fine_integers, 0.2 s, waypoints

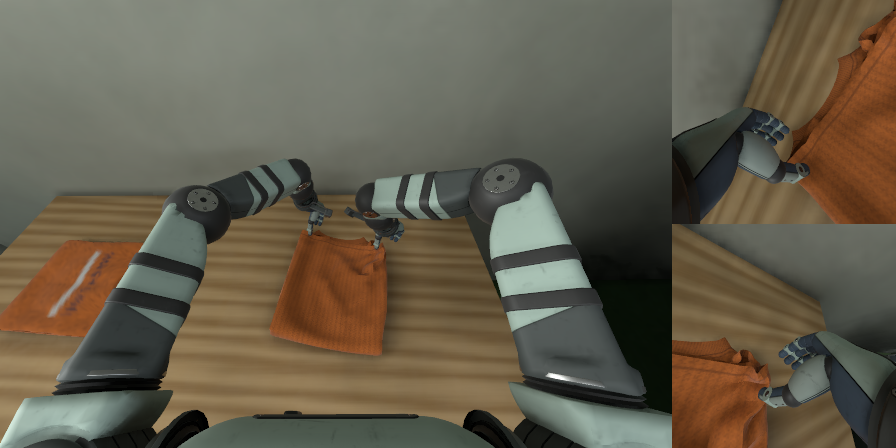R 544 -141 76, -10 8 -99, 70 -71 -13, 49, tips 13 9 104, 17 70 105, 3 70 105, -11 70 102. L 602 66 65, -32 12 -94, -87 34 35, 48, tips 12 -9 104, 18 -70 105, 3 -70 105, -11 -70 102. Base. Head 0 52. Camera 131 0 687, 61 0 -79, 0 -100 0
54387,-14131,7640,-27958,-11475,964,4861,1251,877,10446,1739,7021,10549,321,6975,10529,-1081,7029,10197,60210,6647,6481,16412,-24011,-4259,4842,1247,-877,10447,1760,-6990,10509,325,-6968,10537,-1060,-6996,10236,0,0,0,-9,9061

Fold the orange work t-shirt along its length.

54093,-14055,7024,-29551,-8555,483,4858,1258,887,10448,1785,6904,10523,318,6956,10526,-1073,6983,10189,60140,6607,6467,16435,-24025,-4285,4844,1241,-798,10413,1752,-7017,10477,321,-6966,10512,-1056,-7002,10232,26,-14,-7,16,9070
